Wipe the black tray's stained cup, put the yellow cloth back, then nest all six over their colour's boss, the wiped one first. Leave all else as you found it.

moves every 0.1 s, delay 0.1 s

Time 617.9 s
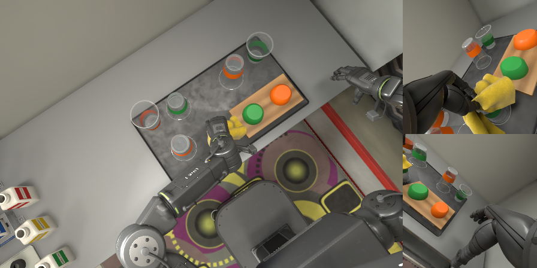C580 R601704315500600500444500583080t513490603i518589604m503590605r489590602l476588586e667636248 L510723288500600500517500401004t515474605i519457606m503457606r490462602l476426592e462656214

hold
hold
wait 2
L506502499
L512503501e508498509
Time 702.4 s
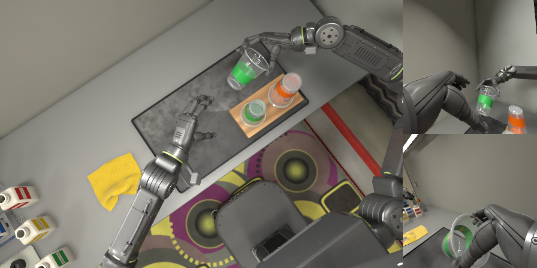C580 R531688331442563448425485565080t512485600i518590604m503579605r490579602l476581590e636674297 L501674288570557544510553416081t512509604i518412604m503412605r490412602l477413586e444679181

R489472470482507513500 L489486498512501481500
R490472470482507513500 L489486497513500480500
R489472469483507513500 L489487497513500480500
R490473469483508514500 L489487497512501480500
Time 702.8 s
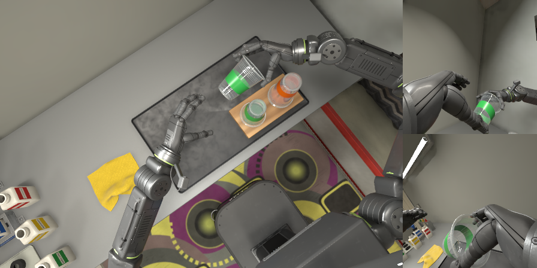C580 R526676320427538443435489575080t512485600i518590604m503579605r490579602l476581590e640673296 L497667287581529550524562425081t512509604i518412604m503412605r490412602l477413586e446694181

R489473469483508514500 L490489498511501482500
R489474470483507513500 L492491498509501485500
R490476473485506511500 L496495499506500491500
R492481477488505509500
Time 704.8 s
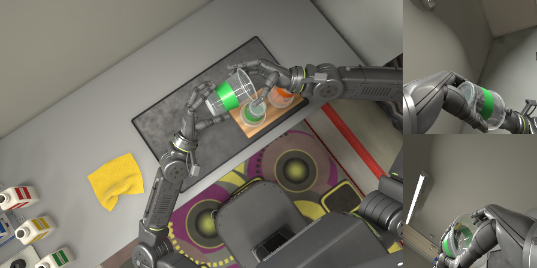C580 R519659304415500448448500585080t514485601i517590604m503579605r490579602l476581590e642662293 L506662295587495550541564435080t512507604i518415606m503414605r490414602l477415587e458715195

hold
Rt498501500 Lt500497500m500503500r500503500l500498499
Lt500495500i500502500m500505500r500505500l500499500
Lt500495500i500502500m500505500r500505500
Lt500496500i500501499m500505500r500505500l500502501
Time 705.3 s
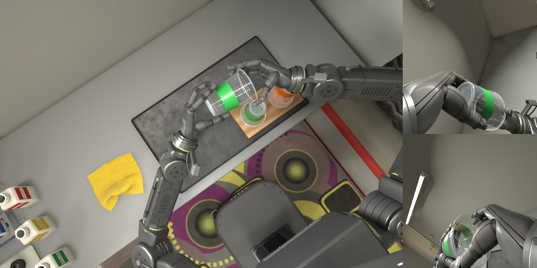C580 R519659304415500448448500585080t512485600i517590604m503578605r490579602l476581590e642662293 L506662295587495550541564435073t512503605i518418606m503417605r490417602l477414587e458715195

Rt501502501l500499500 Lt500495500m500505500r500505500l500504502
Lt500495500m500505500r500505500l500504502
Lt500495500i500492498m500505500r500505500l500505502
Lt500495500m500505500r500505500l500505502
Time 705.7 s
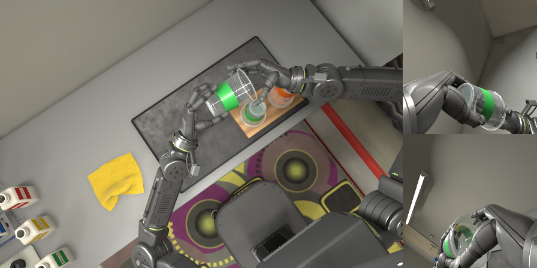C580 R519659304415500448448500585080t513485601i517590604m503579605r490579602l476579590e642662293 L506662295587495550541564435063t513498605i518420607m503424605r490424602l477419590e458715195

Lt500495500m500505500r500505500
Lt500498500i500499500m500501500r500498500l500501500
Lt500496500i500502501
Lt500495500i500503501m500501500r500497500
Lt500496500m500502500
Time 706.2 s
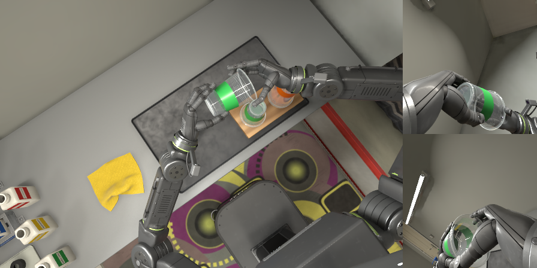C580 R519660304415500448448500585080t513485601i517590604m503579605r490579602l476579590e642662293 L506662295587495550541564435064t513496604i518414605m503425605r490425602l477424591e458715195

Lm500503500l500500501
Lr500501500
hold
Rt499501500l501499501
Ri500499500l500500501
Rt500499500i500501500m500501500r500501500l500501500
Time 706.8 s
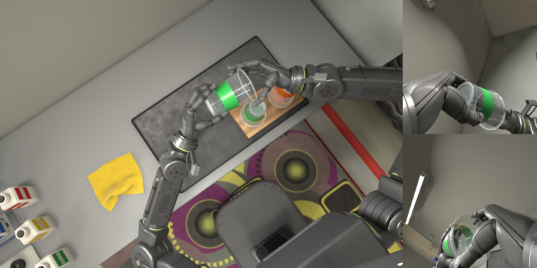C580 R519659304415500448448500585080t513485601i517590604m503579605r490579602l477580590e642662293 L506662295587495550541564435062t513495604i518416606m503425605r490425602l477424591e458715195

Rt500498499i500502499m500502500r500502500
Rt500498499i500503498m500502500r500503500l500503499
Rt500498498i500503498m500503500r500503500l500503499
Rt500495497i500506496m500509500r500509500l500506497
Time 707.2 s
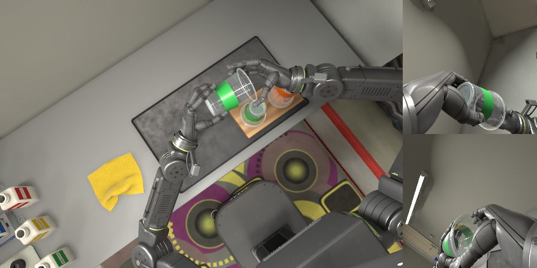C580 R519659304415500448448500585080t513483600i517591603m503581605r489581602l477581589e642662293 L506662295587495550541564435062t513495604i518416606m503425605r490425602l477424591e458715195

Rt498490494i500510494m500519494r500515496l500510494
Rt500488491i500512492m500520491r500522490l499518487
Rr500516491
Rt501497497m500509494r500510493
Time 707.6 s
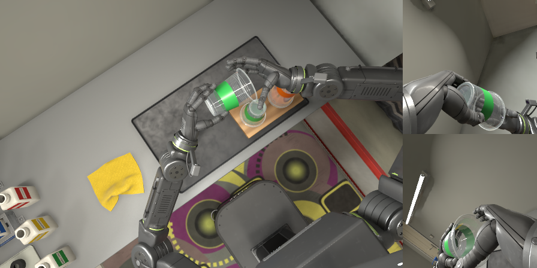C580 R519659304415500448448500585080t512472592i518603595m503600599r489601596l476595581e642662293 L506662295587495550541564435062t513495604i518416606m503425606r490425602l477424591e458715195

Rt500501501r500504497
Rt500502502l499503496
hold
R502500500t500501501
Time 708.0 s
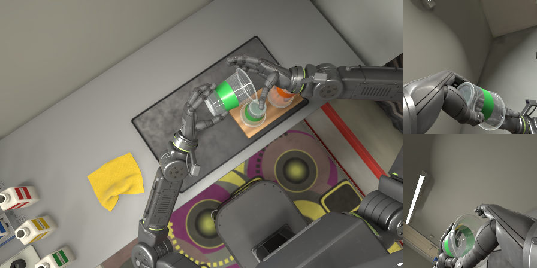C580 R519659304415500448448500585080t513472592i518606593m503607594r489607591l476600576e642662293 L506662295587495550541564435062t513495604i518416606m503425606r490425602l477424591e458715195

R514500508
R527500516
R532500519504499496500e520527493
R527499516509497491500e515511493 L502501499500500501500t498497500
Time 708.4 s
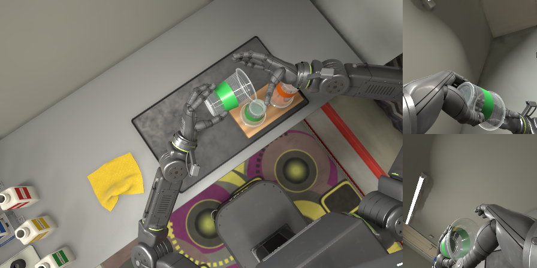C580 R525659308415501448448500585080t513472593i518606593m503607594r489607591l475600576e645667292 L505662295587495550541564435062t513495604i518416606m503425606r490425602l477424591e458715195

R518498510513495487500 L505504500499501506500
R510497506515495485500 L508508502496502512500e489478501
R506497504516495485500 L512512504494504517500e484467502
R506497504516495485500 L515514504493504520500
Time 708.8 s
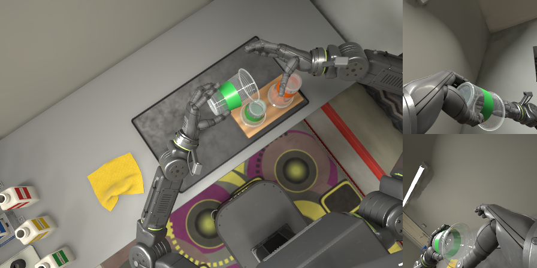C580 R531659312419522445443496582080t513472593i518606593m503607594r489607591l475600576e649669290 L508664295588504548534566433062t511495604i518416606m503425606r490425602l477424591e457713196

R506498503517494484500 L516515504493504521500t501497500
R506497503517494484500 L516515505492504522500
R506498503517495484500 L516515505492504523500
R506497503516495485500 L516515505492504523500
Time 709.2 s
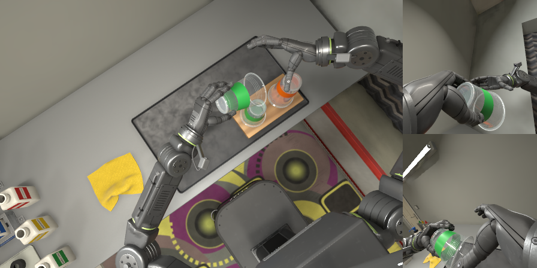C580 R534659314429547447436491577080t513472593i518606593m503607594r489607591l475600576e647665291 L514670297586530542514566426062t512495604i518416606m503425606r490425602l477424591e452699197

R506498503516495484500 L516515505492504523500
R505498503516495484500 L517515505492504523500
R505498503516495484500 L518515506492504523500e505462517
R505498503516494484500e490489502 L518515506492504522500e508463518
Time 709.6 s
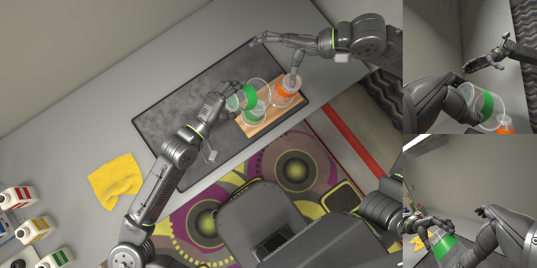C580 R536659315444569454430490571080t513472593i518606593m503607594r489607591l475600576e643660292 L520676300576556534492559420062t512495604i518416606m503425606r490425602l477424591e451686201

R505498502517494484500e487481501 L519515505493504522500e512465519
R505498502517495484500e487481500 L519516505493504522500e514468521
R505498502516495484500e487480499 L519516505492505523500e517470522
R505499502516495485500 L518516505492504523500
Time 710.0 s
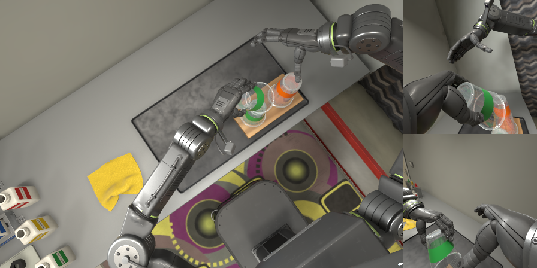C580 R539659317462586466424491564080t513472593i518606593m503607594r489607591l475600576e639655292 L526682302560577524473547416062t512495604i518416606m503425606r490425602l477424591e454674208

R505499502516494485500 L519516506492504523500
R505500502516494484500 L519516506493504522500
R505499502517495484500 L520516506493504522500
R504500502516495484500e488481496 L520516505493504522500
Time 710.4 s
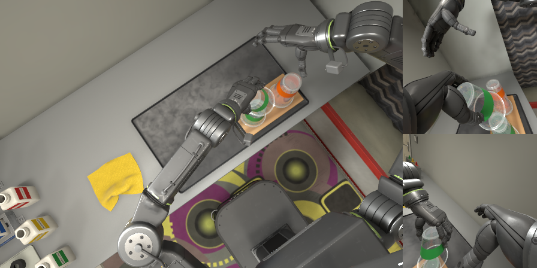C580 R541659319481597482418495557080t513472593i518606593m503607594r489607591l475600576e635650292 L532689304537592514458530414062t512495604i518416606m503425606r490425602l477424591e462664216

R504499501515495486500e490479493 L520516505493504523500
R504500501512496488500e493479492 L519516505493504522500
R503500500508498492500e495486494 L517515504494504520500
R501500499504499496500 L514512503495503516500
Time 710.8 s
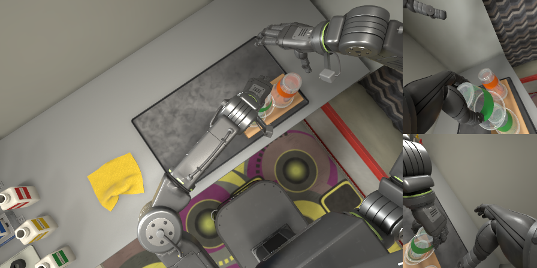C580 R544659321498600498415500552080t513472593i518606593m503607594r489607591l475600576e632643290 L538694306512599504448509415062t512495604i518416606m503425606r490425602l477424591e473657225

L509509501497502510500
hold
hold
hold
